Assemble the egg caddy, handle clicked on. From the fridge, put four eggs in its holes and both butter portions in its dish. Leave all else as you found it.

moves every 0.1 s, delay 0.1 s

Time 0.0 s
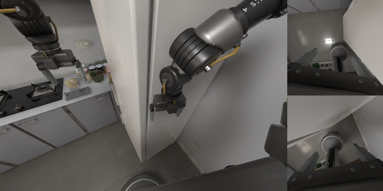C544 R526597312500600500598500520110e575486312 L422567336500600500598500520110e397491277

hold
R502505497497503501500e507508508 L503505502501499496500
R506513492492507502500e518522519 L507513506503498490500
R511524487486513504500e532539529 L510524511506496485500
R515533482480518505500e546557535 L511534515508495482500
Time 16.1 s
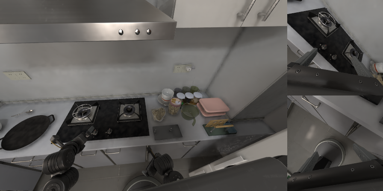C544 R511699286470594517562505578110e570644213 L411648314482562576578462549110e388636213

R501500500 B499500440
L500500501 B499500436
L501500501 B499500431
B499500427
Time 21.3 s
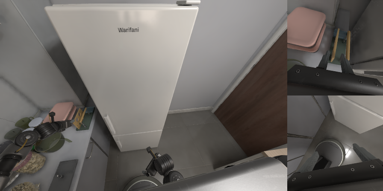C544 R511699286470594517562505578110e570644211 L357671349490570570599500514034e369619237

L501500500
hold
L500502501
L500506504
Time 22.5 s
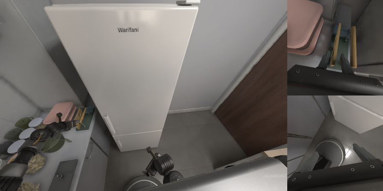C544 R511699286470594517562505578110e569644211 L357684357491571570599500513034e375622247

hold
hold
L500500500500500500466
hold
hold
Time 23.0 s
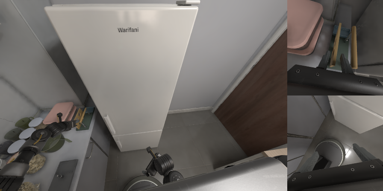C544 R511699286470594517562505578110e569644211 L357685357491571570599500513034e375622248

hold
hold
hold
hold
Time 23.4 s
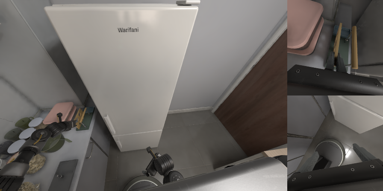C544 R511699286470594517562505578110e570644211 L357685357490571570599500514008e375622248

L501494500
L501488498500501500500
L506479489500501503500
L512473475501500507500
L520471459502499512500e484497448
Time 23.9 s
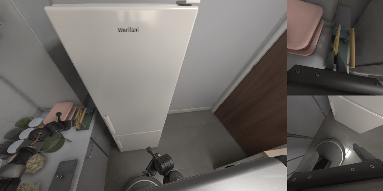C544 R511699286470594517562505578110e570644211 L357680356490571570599502513009e373621245

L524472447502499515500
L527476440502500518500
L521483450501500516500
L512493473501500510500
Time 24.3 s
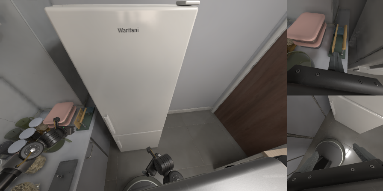C544 R511699286470594517562505578110e569644211 L366669337475566571597521514000e368619223

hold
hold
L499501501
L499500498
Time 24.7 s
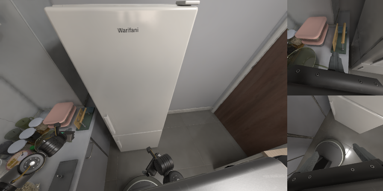C544 R511699286470594517562505578110e569644211 L369667330470563572595529514000e367619217

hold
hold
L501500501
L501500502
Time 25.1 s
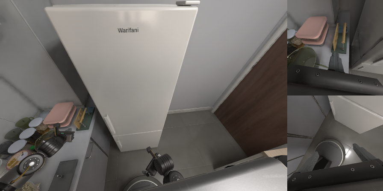C544 R511699286470594517562505578110e569644212 L369667330470563572595529514000e367619217

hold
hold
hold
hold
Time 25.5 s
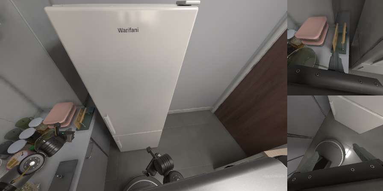C544 R511699286470594517562505578110e569644211 L369667330470563572595529514000e367619217

hold
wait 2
L497501506500500498534
L493503514499500495500
L488505525498500492500
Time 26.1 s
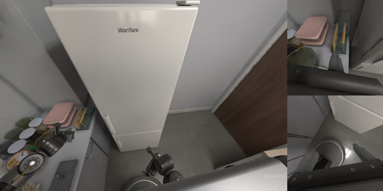C544 R511699286470594517562505578110e569644211 L369668331470563572595529514000e367619217

L485506532498500490500
L484508535498500488500
L485510534498500488500
L488516530498501492500
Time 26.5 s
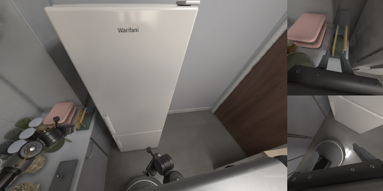C544 R511699286470594517562505578110e569644211 L363670342479568570598516514034e368620229

L492523526499501496500
L495527521
L496526517
L497519512
